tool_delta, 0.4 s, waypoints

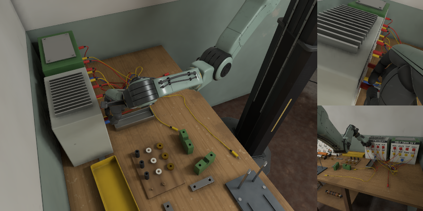R -186 656 534, -35 93 -13, -36 0 93, 0, tips 18 44 128, 24 70 132, 8 55 75, -14 52 67. Base. Camera 827, 0 74 67, 100 1 0

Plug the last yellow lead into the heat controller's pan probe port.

R443503505502513497505t502495500i499504499m500499507r500499506
